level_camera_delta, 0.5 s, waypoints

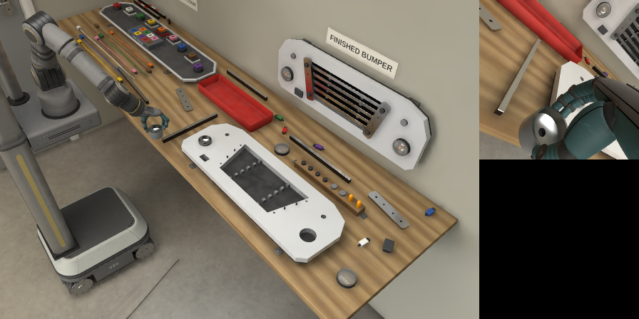R -312 1036 1217, 0 100 0, 93 0 37, 45, tips 13 9 104, 20 67 105, 5 68 105. Base. Camera 1162, 0 70 71, 100 0 0

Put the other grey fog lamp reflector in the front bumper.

R501500500500500500486t501515498i499492499m500492498 B515426502
